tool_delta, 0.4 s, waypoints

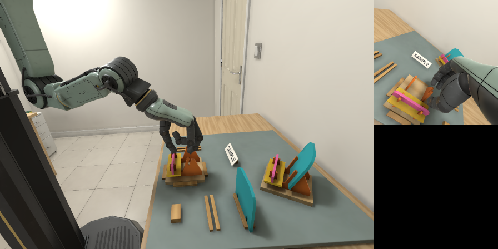R -33 275 453, 5 100 0, 100 -5 4, 30, tips 19 31 149, 30 81 150, 8 80 150, -13 48 80. Camera 1241, -3 41 91, 100 6 0

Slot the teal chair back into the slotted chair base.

R396606483504500501501t500500500i500500500m500500500r500500499
